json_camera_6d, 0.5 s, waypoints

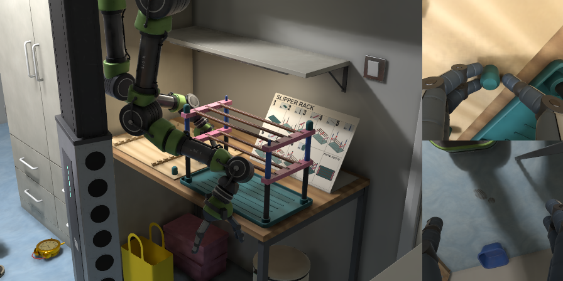R 20 303 1658, 0 92 39, 89 -18 42, 126, tips 0 -75 146, 12 74 147, -12 74 147. L -26 71 2322, 0 92 39, 95 12 -29, 24, tips 0 21 145, 12 -21 147, -12 -20 147. Base. Camera 1007, 0 -92 -39
{"right": {"position": [0.020, 0.303, 1.658], "rotation": [-0.452, -0.348, 0.821, 0.892, -0.179, 0.415], "gripper": 0.126, "thumb": [0.000, -0.075, 0.146], "index": [0.012, 0.074, 0.147], "middle": [-0.012, 0.074, 0.147]}, "left": {"position": [-0.026, 0.071, 2.322], "rotation": [0.311, -0.372, 0.874, 0.950, 0.122, -0.286], "gripper": 0.024, "thumb": [0.000, 0.021, 0.145], "index": [0.012, -0.021, 0.147], "middle": [-0.012, -0.020, 0.147]}, "base": [0.000, 0.000, 0.000]}

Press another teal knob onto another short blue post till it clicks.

{"right": {"position": [0.020, 0.303, 1.658], "rotation": [-0.452, -0.349, 0.821, 0.892, -0.179, 0.415], "gripper": 0.126, "thumb": [0.000, -0.075, 0.146], "index": [0.012, 0.074, 0.147], "middle": [-0.012, 0.074, 0.147]}, "left": {"position": [-0.026, 0.073, 2.322], "rotation": [0.311, -0.373, 0.874, 0.950, 0.121, -0.287], "gripper": 0.010, "thumb": [0.000, 0.016, 0.145], "index": [0.012, -0.015, 0.147], "middle": [-0.012, -0.011, 0.146]}, "base": [0.000, 0.000, 0.000]}
